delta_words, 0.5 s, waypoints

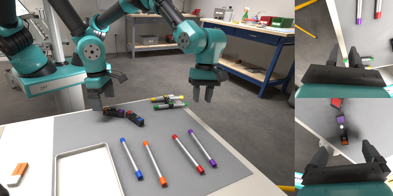R -150 341 575, 14 99 -3, -21 0 -98, 94. L 204 301 548, 0 98 -21, -100 0 0, 31. Camera 398, 2 49 87, 100 -4 0

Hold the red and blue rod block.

R right 7 down 7 near 5 tipaway 0 close 40 L right 0
